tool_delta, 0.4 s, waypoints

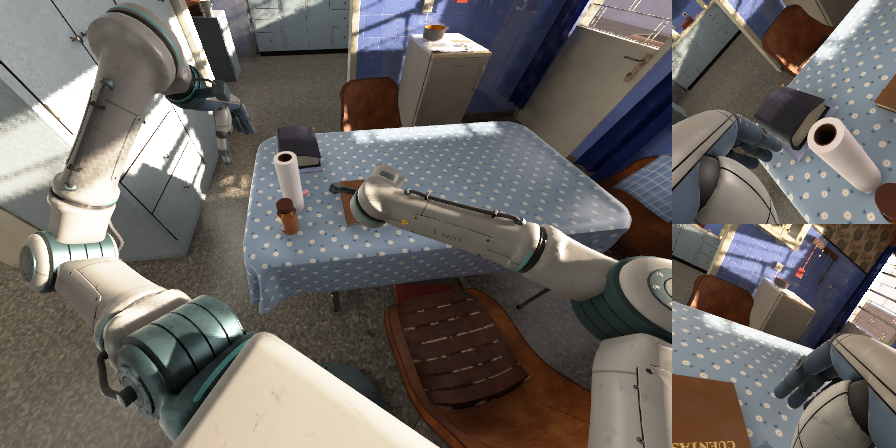R 106 424 451, 1 91 42, 44 -38 81, 42, tips 15 19 122, 21 75 123, 4 76 123, -12 79 119, -28 80 107. L -215 281 449, 0 100 0, -17 0 -99, 93, tips 15 10 122, 21 -103 119, 4 -105 123, -13 -106 119, -28 -102 98. Camera 1366, 0 79 62, 100 0 0

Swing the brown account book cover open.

R541481582480502508504t499498500i500503500m500502500r500500500l500500500 L500500500500500500500
